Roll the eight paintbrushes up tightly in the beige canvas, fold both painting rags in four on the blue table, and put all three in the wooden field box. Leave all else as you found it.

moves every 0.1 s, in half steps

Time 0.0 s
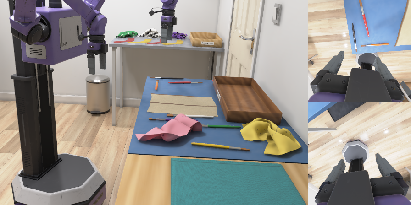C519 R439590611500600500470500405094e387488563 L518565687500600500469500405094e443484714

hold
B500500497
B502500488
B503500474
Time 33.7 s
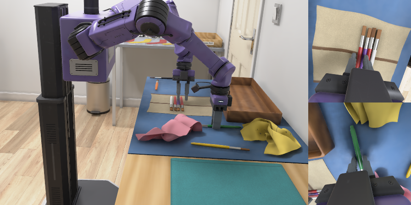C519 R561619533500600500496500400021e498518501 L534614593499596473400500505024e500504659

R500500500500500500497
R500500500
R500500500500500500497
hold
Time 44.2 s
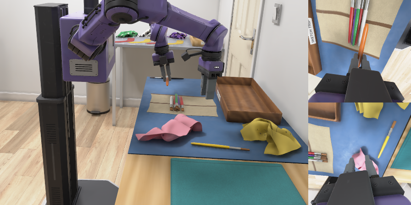C519 R549587522500600501524501403033e477508485 L519600618523597499403523504013e484490677

R526532417499544498500 L516510430499500490500
R524536421499544498500 L516514430498500489500
R520544422500542500500 L516518430498500489500
R520552422500536500500 L516524430497500487500
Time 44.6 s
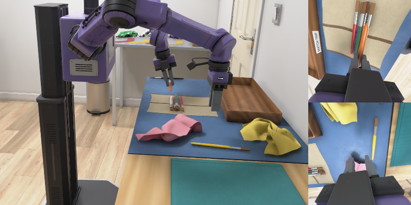C519 R553593508500600500498500400033e477511483 L522602606529596499404529504013e487490662

R519564428500526500500 L516530436498500489500
R519576433e521542490 L514538446
R517582443e521546490 L511540458
R512582455e520544493 L508540472
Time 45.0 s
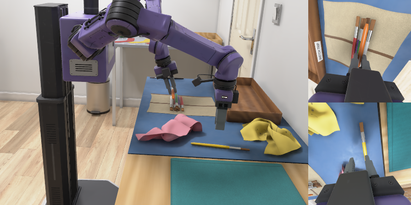C519 R556603497500600501486501401033e480518482 L524607597534594499406534504013e490493649

R508574472499500498500e520534499 L504532483
R502562485e518528500 L502524493
R502548493 L499514498
R500534497
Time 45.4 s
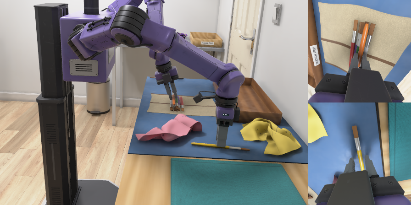C519 R558616492500600500486500401033e483523482 L525613594534594499406534504013e491496645

R502520499
hold
hold
hold
R498500501
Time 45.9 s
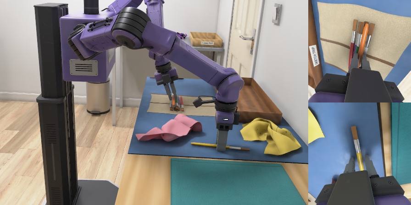C519 R558618492500600500486500401033e484524482 L525613594534594499406534504013e491496645

hold
R498500501500500500497 L500500500500500500510
hold
R500498500500500500497
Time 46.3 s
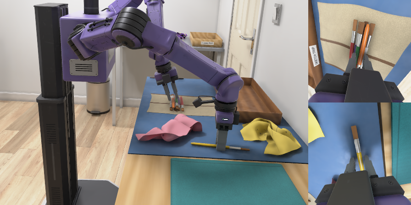C519 R558619492500600500486500401027e484524482 L525613594534594499406534504023e491496645

hold
R500500500500500500497
R500500500
R500500500500500500497
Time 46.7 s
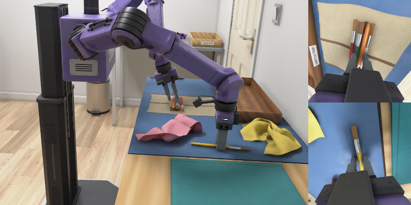C519 R558618492500600500486500401024e484524482 L525613594534594499406534504023e491496645

hold
R500500500500500500497
hold
R500500500500500500497
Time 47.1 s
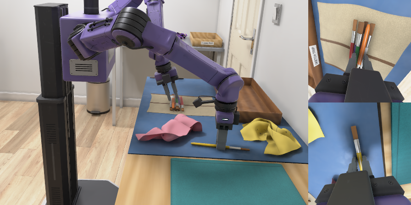C519 R558619492500600500486500401015e484524482 L525613594534594499406534504023e491496645

hold
R500500500500500500497
hold
R498500501500500500497
hold
R498500501500500500497
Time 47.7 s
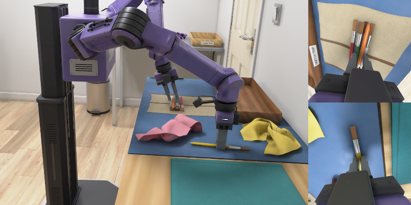C519 R558619492500600500486500401013e484524482 L525613594534594499406534504023e491496645

R500500500
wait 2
R500494500 L501492502e501500510
R500484500 L500484503e500496516
R500470503 L501472510e494488527
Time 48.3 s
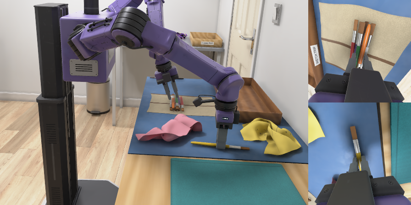C519 R558617492500600500486500401013e484524482 L525612594534594499406534504023e491495646

R498454507 L499462517e489480536
R496440517 L499456530498494501500e483476544
R493426525 L497456540497484503500e481474548
R492420539501494502500 L498460549495472504500e478476548
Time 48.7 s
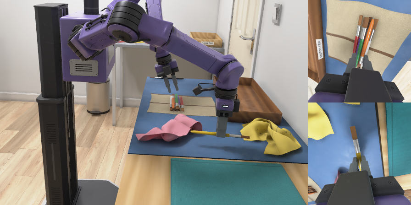C519 R557607495500600500486500401013e481520482 L525604599533594499406533499023e489492653

R488418550503486503500 L498466555495464507500
R484428561504474505500 L499470562494458508500
R484436567505464506500 L498472568494456508503
R482448574507458508500 L498476574494456508500
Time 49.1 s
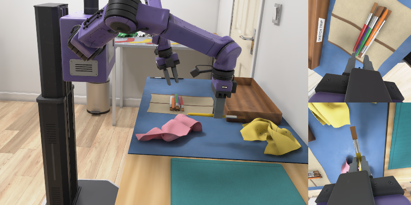C519 R555596503498600502499502400013e478514483 L524600608530595502407529478026e485488661

R483452578509456508500e504488510 L497480579494456508500
R479460585509456508500e508490512 L498482584492456509500
R478466588509456508500e512490514 L498484589492456509500
R475472593509454508500e517488520 L498488592494456508500e471494570
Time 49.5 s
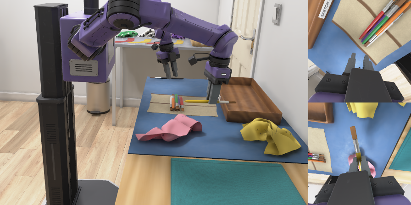C519 R551588519493600506527508404013e479512485 L524596624523597505416522451026e479485672

R476476598509454508500e521488524 L496492596494456508504
R476482600509456508500e525490529 L496494596494456508500
R475486602508456506500e528490532 L496496599494454508500
R475492602508456506500e532492533 L496500599494454508500
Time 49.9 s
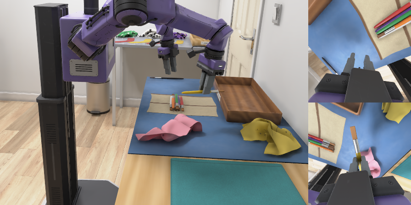C519 R547585536487599508551514415013e483510489 L523595640517598506431516430030e474485684

R473498603508456506500e534494536 L496504602494456508500
R474502605509456508500e538498541 L497506600494456508500
R474508605509456508500e541502544 L497510600494456508503
R475512602509456508500e542506545 L498512598495456510500
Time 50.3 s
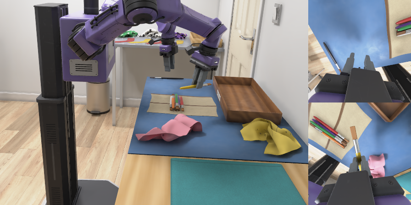C519 R542586553480598508571520432013e490509496 L522596657511599505451510413033e467487694

R476516600509456508500e542510548 L496516596495456510500
R476520598509456508500e543514550 L498518592495456510500
R476524595511456506500e543518553 L498520589494456508500
R477530589510456505500e543522553 L497524585494456508500
